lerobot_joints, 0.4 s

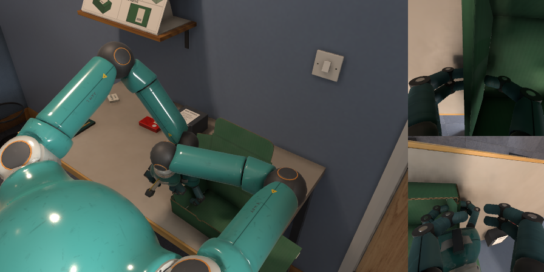R joints 108 26 -77 113 61 -77 14, 395 144 103, 30 33 -90, -21 94 27, 25, tips 0 -22 130, 12 20 131, -12 20 130. L joints 138 41 -136 109 -69 36 -18, 452 109 16, 0 0 -100, -1 -100 0, 24, tips 0 22 128, 12 -20 131, -12 -20 131. Torso joints 406. Base. Camera -128 -407 871, 63 49 -61, 63 -78 2
{"right_j1.pos": 108.2, "right_j2.pos": 25.7, "right_j3.pos": -77.4, "right_j4.pos": 113.4, "right_j5.pos": 60.7, "right_j6.pos": -76.8, "right_j7.pos": 14.2, "right_grip.pos": 20, "right_thumb_x.pos": 0.0, "right_thumb_y.pos": -21.5, "right_thumb_z.pos": 129.6, "right_index_x.pos": 11.5, "right_index_y.pos": 20.3, "right_index_z.pos": 130.7, "right_middle_x.pos": -11.5, "right_middle_y.pos": 20.1, "right_middle_z.pos": 130.4, "left_j1.pos": 138.0, "left_j2.pos": 40.7, "left_j3.pos": -136.0, "left_j4.pos": 108.8, "left_j5.pos": -69.0, "left_j6.pos": 35.7, "left_j7.pos": -18.0, "left_grip.pos": 19, "left_thumb_x.pos": 0.0, "left_thumb_y.pos": 21.6, "left_thumb_z.pos": 128.5, "left_index_x.pos": 11.5, "left_index_y.pos": -19.6, "left_index_z.pos": 130.5, "left_middle_x.pos": -11.5, "left_middle_y.pos": -19.6, "left_middle_z.pos": 130.5, "t1.pos": 405.7, "forward.pos": 0.0, "left.pos": 0.0, "turn_left.pos": 0.0}

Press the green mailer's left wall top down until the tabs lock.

{"right_j1.pos": 108.4, "right_j2.pos": 25.8, "right_j3.pos": -77.2, "right_j4.pos": 113.6, "right_j5.pos": 61.0, "right_j6.pos": -77.0, "right_j7.pos": 14.3, "right_grip.pos": 19, "right_thumb_x.pos": 0.0, "right_thumb_y.pos": -21.8, "right_thumb_z.pos": 129.6, "right_index_x.pos": 11.5, "right_index_y.pos": 20.1, "right_index_z.pos": 130.5, "right_middle_x.pos": -11.5, "right_middle_y.pos": 20.7, "right_middle_z.pos": 130.3, "left_j1.pos": 137.1, "left_j2.pos": 41.9, "left_j3.pos": -134.3, "left_j4.pos": 109.0, "left_j5.pos": -70.7, "left_j6.pos": 37.3, "left_j7.pos": -17.1, "left_grip.pos": 28, "left_thumb_x.pos": 0.0, "left_thumb_y.pos": 29.5, "left_thumb_z.pos": 130.0, "left_index_x.pos": 11.5, "left_index_y.pos": -23.1, "left_index_z.pos": 130.8, "left_middle_x.pos": -11.5, "left_middle_y.pos": -23.5, "left_middle_z.pos": 130.7, "t1.pos": 405.4, "forward.pos": 0.0, "left.pos": 0.1, "turn_left.pos": 0.0}
